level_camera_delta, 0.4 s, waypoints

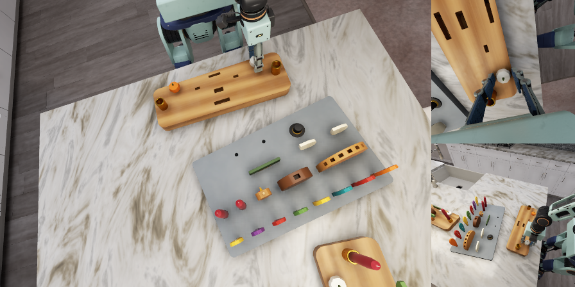R 15 640 487, 1 100 0, -24 0 97, 46. Camera 700, -17 94 31, 98 17 0

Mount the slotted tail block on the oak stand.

R510458485499490500500
